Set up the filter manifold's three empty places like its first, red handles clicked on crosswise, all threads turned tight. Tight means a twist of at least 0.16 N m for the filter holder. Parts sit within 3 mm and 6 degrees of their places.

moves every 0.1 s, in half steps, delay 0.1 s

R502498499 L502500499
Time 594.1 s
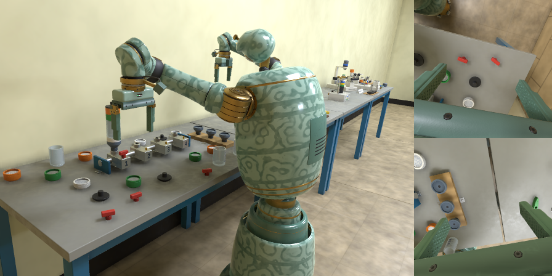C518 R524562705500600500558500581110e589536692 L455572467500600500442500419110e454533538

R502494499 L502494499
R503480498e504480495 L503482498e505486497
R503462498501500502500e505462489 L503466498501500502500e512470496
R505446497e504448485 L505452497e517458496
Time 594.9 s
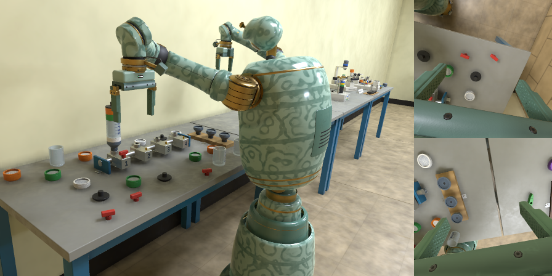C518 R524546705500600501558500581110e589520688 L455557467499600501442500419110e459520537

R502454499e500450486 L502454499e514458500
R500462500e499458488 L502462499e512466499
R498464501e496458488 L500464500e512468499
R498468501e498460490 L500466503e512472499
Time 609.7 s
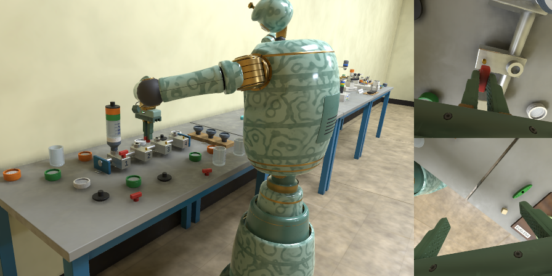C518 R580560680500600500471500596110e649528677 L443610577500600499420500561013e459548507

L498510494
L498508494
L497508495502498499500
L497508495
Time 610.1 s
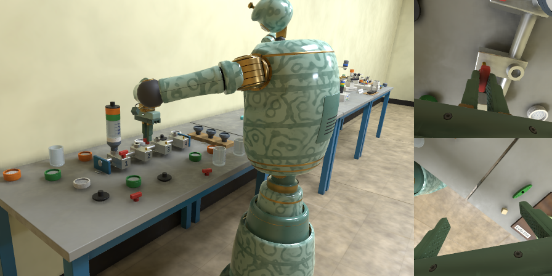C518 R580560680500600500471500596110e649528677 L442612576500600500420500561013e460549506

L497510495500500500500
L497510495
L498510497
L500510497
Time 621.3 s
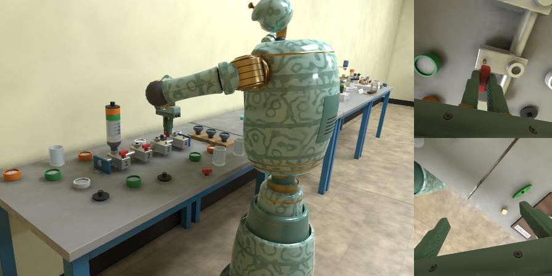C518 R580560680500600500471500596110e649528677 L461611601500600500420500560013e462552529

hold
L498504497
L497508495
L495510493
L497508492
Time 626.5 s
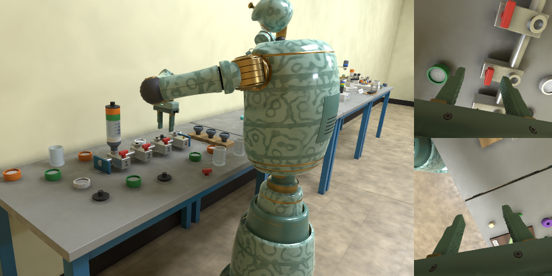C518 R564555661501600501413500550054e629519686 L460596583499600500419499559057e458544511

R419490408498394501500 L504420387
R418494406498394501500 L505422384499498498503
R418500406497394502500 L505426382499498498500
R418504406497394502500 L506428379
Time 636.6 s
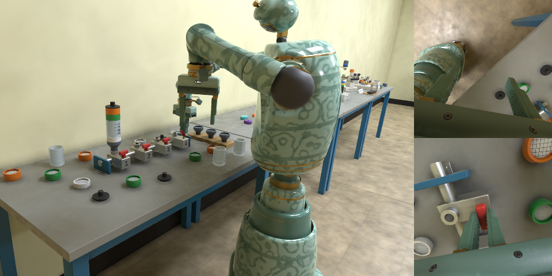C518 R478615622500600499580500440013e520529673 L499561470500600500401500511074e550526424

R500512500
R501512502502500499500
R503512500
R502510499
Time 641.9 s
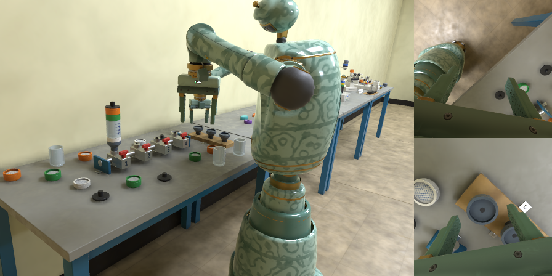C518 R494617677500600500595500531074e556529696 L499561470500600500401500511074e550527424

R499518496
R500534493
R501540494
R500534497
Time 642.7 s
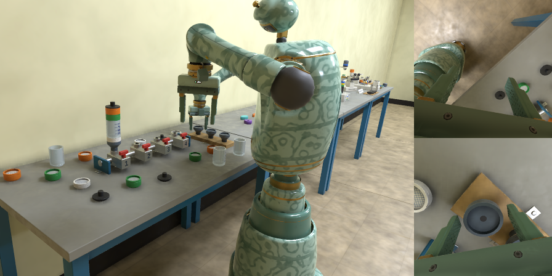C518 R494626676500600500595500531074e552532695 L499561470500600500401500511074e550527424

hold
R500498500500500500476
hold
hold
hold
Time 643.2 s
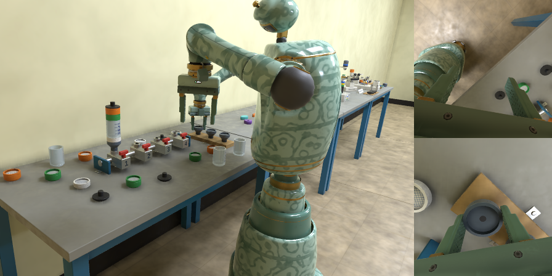C518 R494626676500600500595500531055e552532695 L499561470500600500401500511074e550527424

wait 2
R499464496500494500500
R494428487500486500500
R476412463500468500500
R459418438500452500500
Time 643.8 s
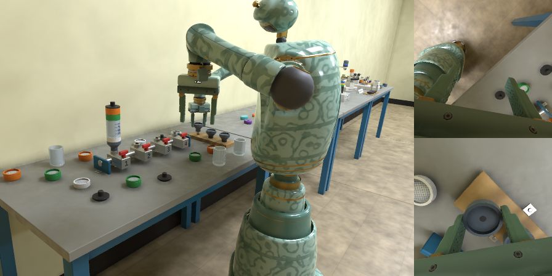C518 R492614672499600500591501542055e554528695 L499561470500600500401500511074e550527424

R446428418502442499500
R440438407499440498500e421460460
R436452401499438498500e414464450
R433464398500438500500
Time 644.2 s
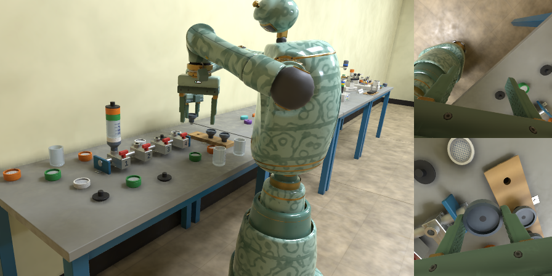C518 R482602657500600500569500572055e539521687 L499561470500600500401500511074e550526424

R435480396498440501500
R437490400498442501500
R451508422498450501500
R466520448498460501500
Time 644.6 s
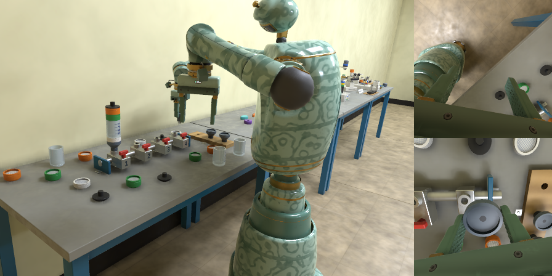C518 R468599636500600500532499595055e522519674 L499561470500600500401500511074e550527424

R486518476498478501500
hold
hold
R501498502501500502500
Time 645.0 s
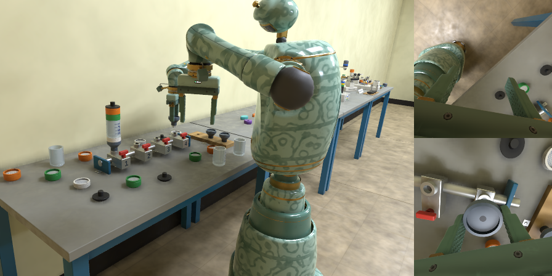C518 R465602631500600500519500598055e520521671 L499561470500600500401500511074e550527424

hold
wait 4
R501498502
hold
hold
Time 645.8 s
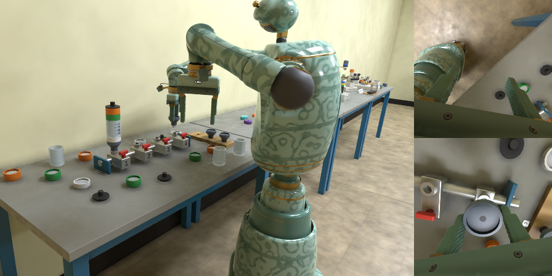C518 R465602632500600500519500598055e520521672 L499561470500600500401500511074e550527424

hold
R502500499
R504504499
R504508499
R506510501
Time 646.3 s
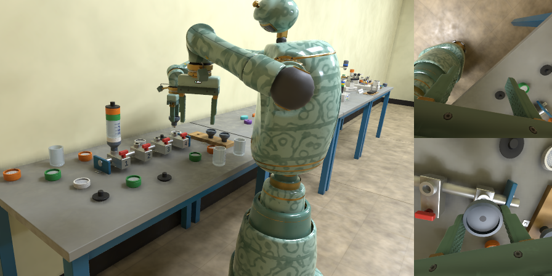C518 R466603631500600500519500598055e520521672 L499561470500600500401500511074e550527424

R506510501
R504510499
R503510500
R502512499
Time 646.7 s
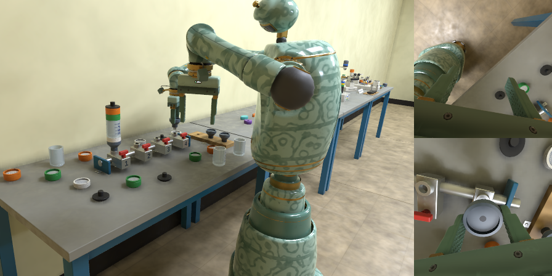C518 R467605632500600500519500598055e520522672 L499561470500600500401500511074e550527424

R500512500
R500510500
R500510500
R503510500
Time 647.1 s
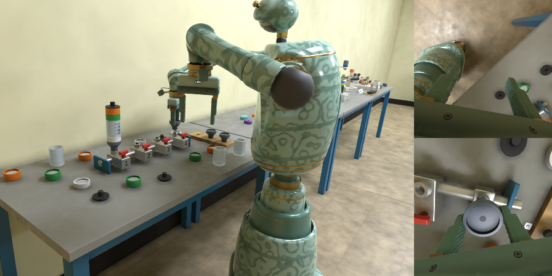C518 R466608631500600500519500598055e519524671 L499561470500600500401500511074e550527424

R503510500
R501510502
R500512500
R500512500
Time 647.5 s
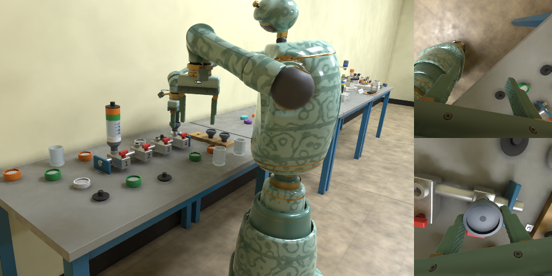C518 R466611631500600500519500598055e519525671 L499561470500600500401500511074e550527424

R502510499
R502510499
hold
R501498502
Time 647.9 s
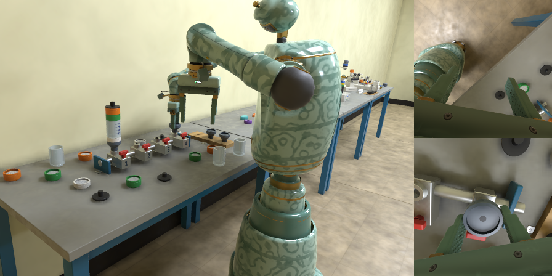C518 R466611631499600500519500598055e519526671 L499561470500600500401500511074e550527424

hold
hold
hold
hold
hold
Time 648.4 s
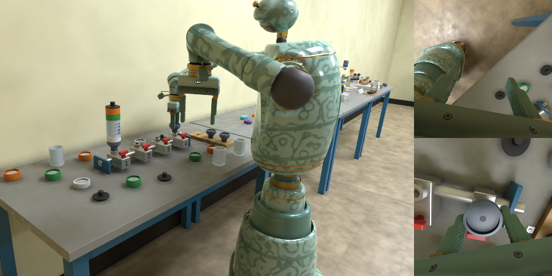C518 R466611631499600500519500598055e519526671 L499561470500600500401500511074e550527424

R502500499499546498500
R502500499499592498500
R502500499499612498500
R503500500500612500500
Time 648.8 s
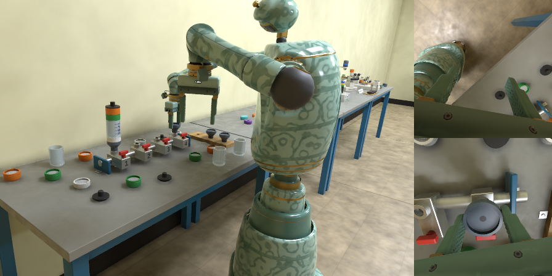C518 R466611631500600500565500576055e519527672 L499561470500600500401500511074e550527424

R503500500500614500500
R503500500500614500500
R503500500500614500500
R503500500499614498500
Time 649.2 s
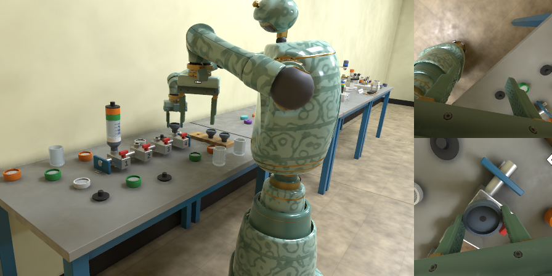C518 R466611631500600500600500504055e520530672 L499561470500600500401500511074e550527424

R503500500499614498500
R503500500500614500500
R503500500500614500500
R503502500499614498500
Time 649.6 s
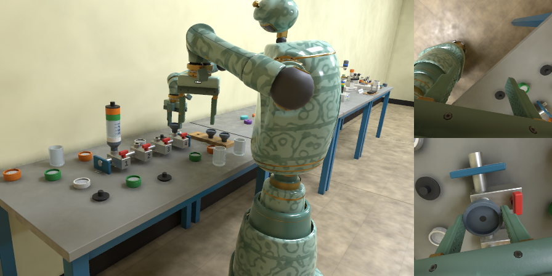C518 R466611631500600500571500430055e521533673 L499561470500600500401500511074e550527424

R503502500499614498500
R503502500499614498500
R503502500499614498500
R503502500499614498500
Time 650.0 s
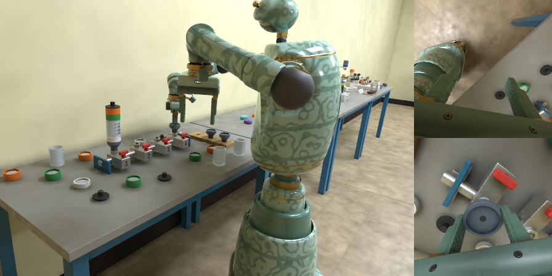C518 R466611631500600500487500401055e522537674 L499561470500600500401500511074e550527424

R503502500500614500500
R503502500500614500500
R503502500499614498500
R503502500499614498500
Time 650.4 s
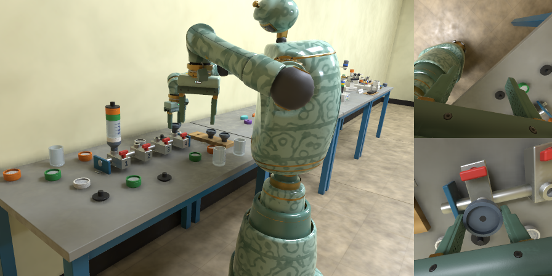C518 R466611631500600500425500434055e523540674 L499561470500600500401500511074e550527424

R503502500500614500500
R503502500500614500500e503512500
R503502500500614500500
R503502500500612500500
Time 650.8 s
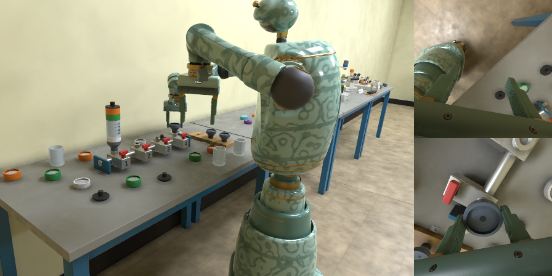C518 R466611631500600500401500511055e523543674 L499561470500600500401500511074e550527424

R503502500500612500500
R503502500500614500500
R503502500500614500500
R503502500500606500500
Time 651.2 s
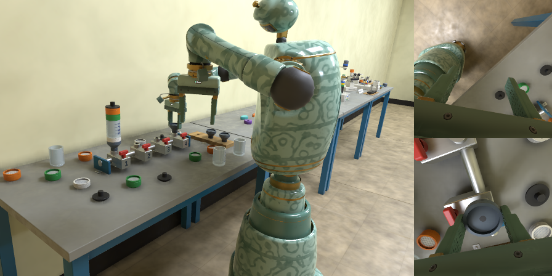C518 R466611631499600500440500580055e525548674 L499561470500600500401500511074e550527424

R503502500499568498500
R503502500499528498500
hold
hold
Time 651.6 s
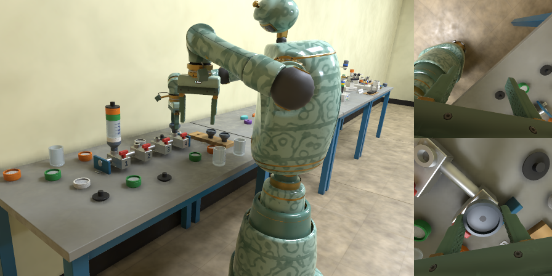C518 R466611631500600500467500594055e525550674 L499561470500600500401500511074e550527424

R500498500500500500500
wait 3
R501500502500500500513
hold
hold
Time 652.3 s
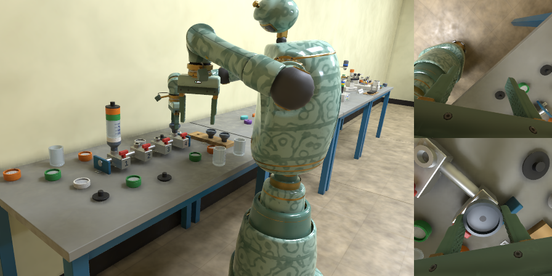C518 R466611631500600500467500595068e525550674 L499561470500600500401500511074e550527424

hold
R502498499500496500500
R502498499500458500500
R500498500500414500500
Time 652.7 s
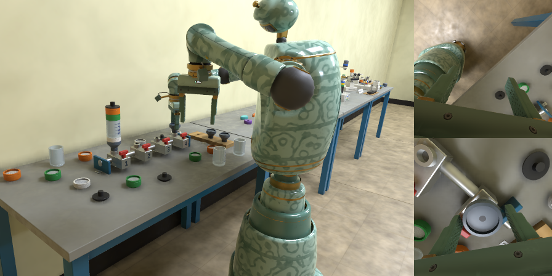C518 R466611631500600500457500590068e525549674 L499561470500600500401500511074e550527424

R500500500500388500500
R500500500500382500500
R500498500500380500500
R500498500500380500500
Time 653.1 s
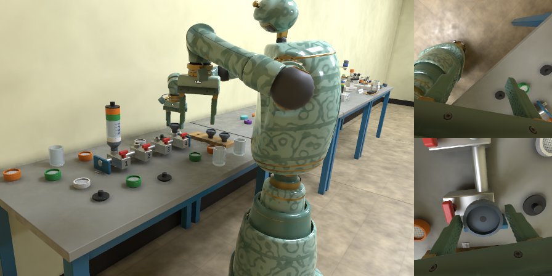C518 R466611631500600500404500529068e524545674 L499561470500600500401500511074e550527424

R502498499500380500500
R502500499500380500500
R500498500500380500500
R500498500498380501500
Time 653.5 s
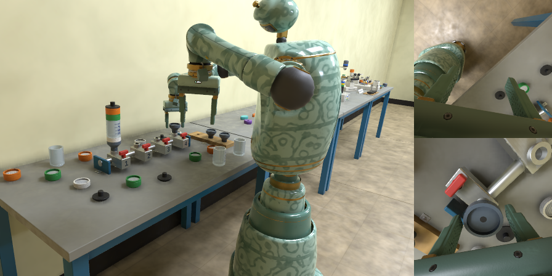C518 R466611631500600500422500437068e522541674 L499561470500600500401500511074e550527424

R500498500498380501500
R500500500500380500500
R500498500500382500500
R502498499500382500500
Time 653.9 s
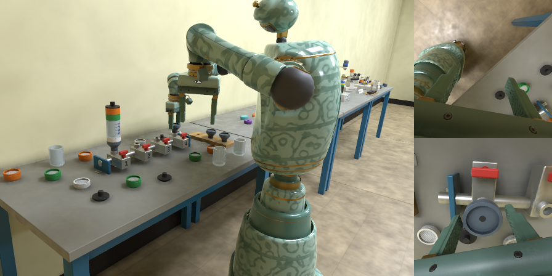C518 R466611631500600500497500400068e522537674 L499561470500600500401500511074e550527424

R502498499500380500500
R501500502500380500500
R500498500498380501500
R500500500498380501500
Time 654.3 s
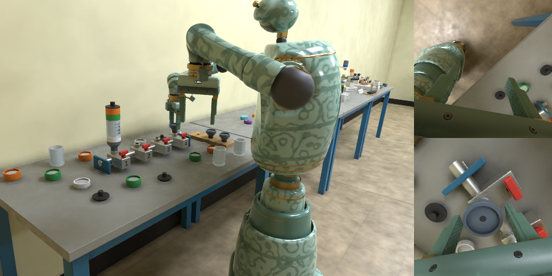C518 R466611631500600500574500433068e521534673 L499561470500600500401500511074e550527424

R500498500500380500500
R502498499500384500500
R500498500500420500500
R503500500500464500500
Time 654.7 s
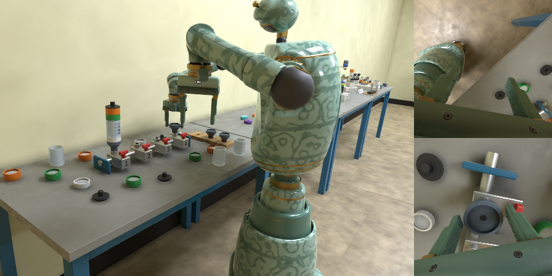C518 R466611631500600500600500494068e520531672 L499561470500600500401500511074e550527424

hold
hold
R500500500500502500483
hold
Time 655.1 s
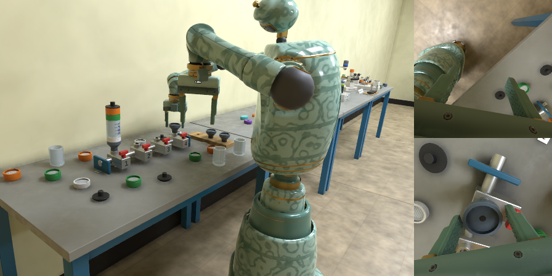C518 R466611631500600500600500495054e520531672 L499561470500600500401500511074e550527424

hold
hold
R500498500500504500500
R500498500500536500495
R500498500500576500500
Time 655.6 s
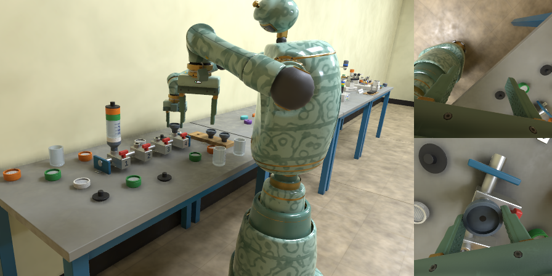C518 R466611631500600500599500486055e520531672 L499561470500600500401500511074e550527424

R500498500500602500500
R501498502500608500500e501506502
R501498502500610500500
R501498502500610500500
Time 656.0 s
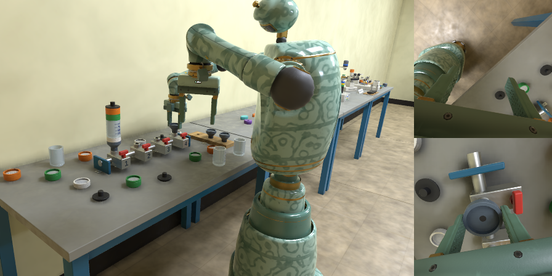C518 R466611631500600500562500422055e521533673 L499561470500600500401500511074e550527424

R500498500500608500500
R502500499500608500500
R502500499500608500500
R503500500500610500500
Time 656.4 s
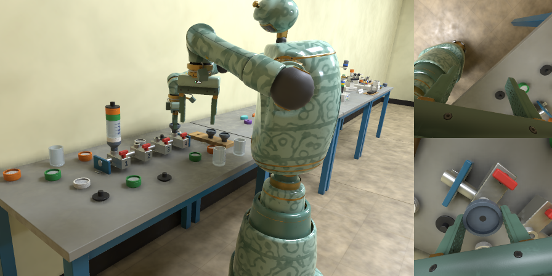C518 R466611631500600500489500401055e522537674 L499561470500600500401500511074e550527424

R503500500500610500500
R502500499499608498500
R502500499499608498500
R502500499500608500500
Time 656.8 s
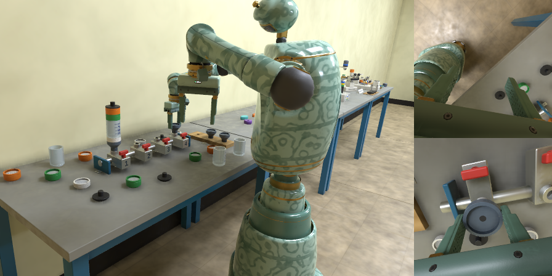C518 R466612631500600500422500438055e522540674 L499561470500600500401500511074e550527424

R502500499500608500500
R502500499499610498500
R502500499500608500500
R502500499500608500500
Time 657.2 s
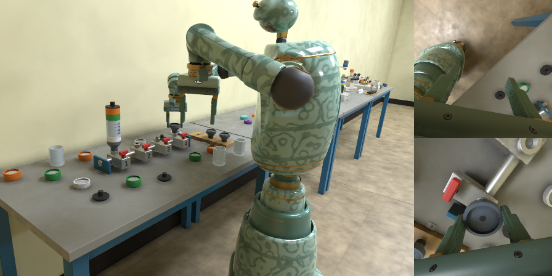C518 R466612631500600500401500511055e524544674 L499561470500600500401500511074e550527424

R502500499499608498500
R502500499500610500500
R502500499500610500500
R500500500499606498500
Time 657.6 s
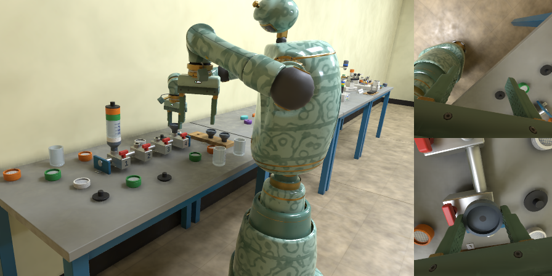C518 R466612631500600500438500579055e525549674 L499561470500600500401500511074e550527424

R500500500500572500500
R500500500500532500500
Re498494501
hold
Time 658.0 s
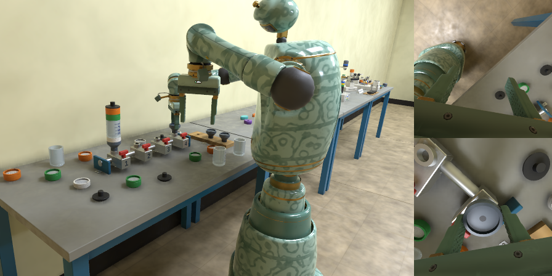C518 R466612631500600500467500594055e525550674 L499561470500600500401500511074e550527424

hold
R500500500500500500513
hold
hold
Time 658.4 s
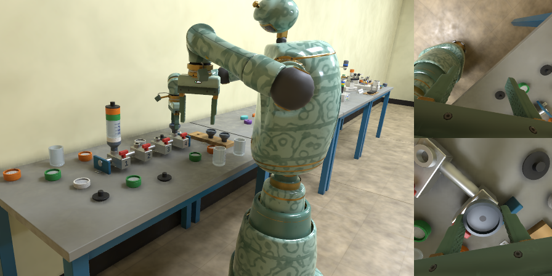C518 R466612631500600500467500594068e525550674 L499561470500600500401500511074e550527424

hold
R503498500500496500500
R503498500500460500500
R500498500500414500500
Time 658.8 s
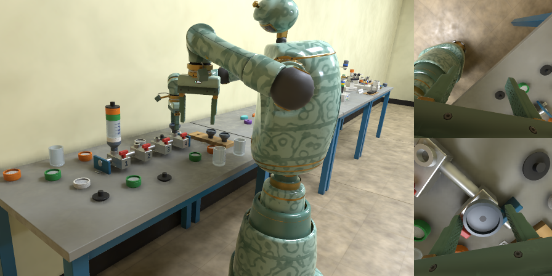C518 R466612631500600500457500590068e525549674 L499561470500600500401500511074e550527424

R500498500500388500500
R500500500500382500500
R500500500500380500500
R500498500500380500500
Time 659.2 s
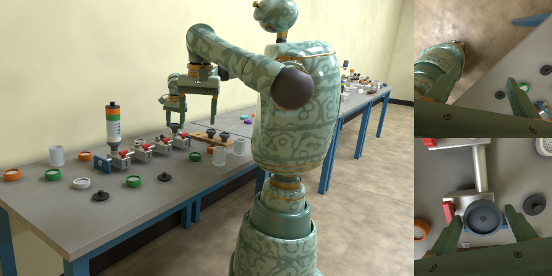C518 R466612631500600500402500519068e524545674 L499561470500600500401500511074e550527424

R500498500500380500500
R500498500499380498500
R502498499499382498500
R500498500498382501500
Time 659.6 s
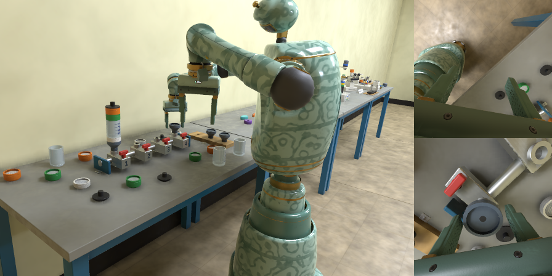C518 R466612631501600500416501446068e522541674 L499561470500600500401500511074e550527424

R500498500498380501500
R501500502500380500500
R500498500500380500500
R502500499500380500500
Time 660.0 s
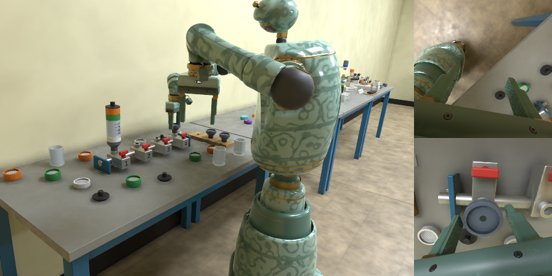C518 R466612631500600500486500401068e521537674 L499561470500600500401500511074e550527424

R502498499498380501500
R502498499498380501500
R500498500500380500500
R500500500500382500500
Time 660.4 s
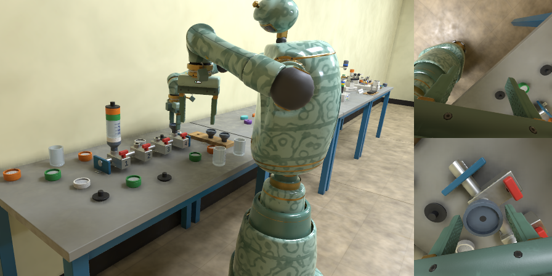C518 R466612631500600500574500433068e521534673 L499561470500600500401500511074e550527424

R500500500500382500500
R501500502500384500500
R500498500500418500500
hold
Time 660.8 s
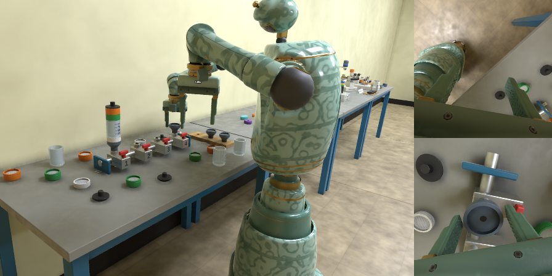C518 R466612631500600500600500494068e520531672 L499561470500600500401500511074e550527424

R500498500500494500500
hold
R500498500500500500483
hold
